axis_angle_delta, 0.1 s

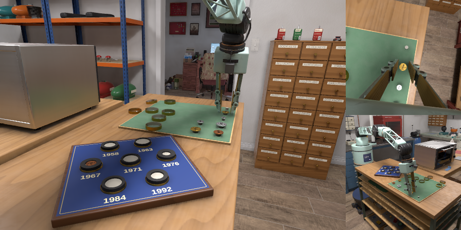R 1204 -192 904, 24 2 -97, 5 -100 0, 39. Base. Camera 291 -255 1155, 90 29 -31, 32 -95 2

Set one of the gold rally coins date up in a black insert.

position: 0.0 0.0 0.0; gripper: 2.2
